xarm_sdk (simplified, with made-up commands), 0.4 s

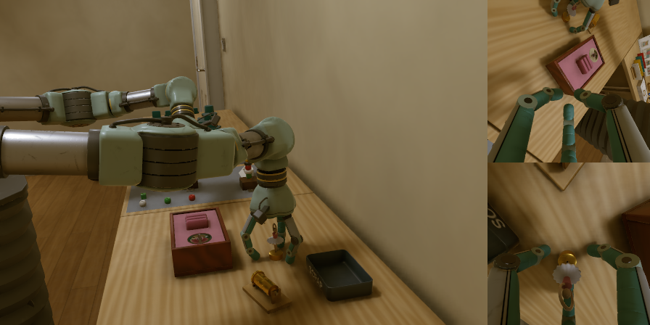R 645 -218 15, 0 0 -100, -18 98 0, 65, tips 0 -41 147, 35 20 146, -35 20 146. L 577 40 138, -23 -63 -74, -26 -70 67, 21, tips 0 18 147, 16 -10 147, -16 -9 147. Camera 186 -919 453, 47 84 -28, 86 -51 -6
right.set_servo_cartesian([644.6, -217.7, 15.1, 179.9, 0.1, -169.6])
right.set_gripper_position(388)
right.move_thumb(0.0, -40.5, 146.7)
right.move_index(35.2, 20.0, 146.4)
right.move_middle(-35.1, 19.9, 146.4)
left.set_servo_cartesian([577.0, 40.1, 138.2, 138.0, 0.2, -20.2])
left.set_gripper_position(123)
left.move_thumb(0.0, 18.2, 146.6)
left.move_index(16.1, -9.7, 146.9)
left.move_middle(-15.5, -9.1, 146.7)

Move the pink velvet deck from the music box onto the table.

right.set_servo_cartesian([642.9, -216.2, 77.9, 179.9, 0.1, -169.6])
right.set_gripper_position(393)
right.move_thumb(0.0, -40.6, 146.6)
right.move_index(35.8, 20.4, 146.3)
right.move_middle(-35.6, 19.7, 146.3)
left.set_gripper_position(125)
left.move_thumb(0.0, 18.2, 146.2)
left.move_index(15.6, -9.6, 147.3)
left.move_middle(-16.2, -8.8, 146.7)
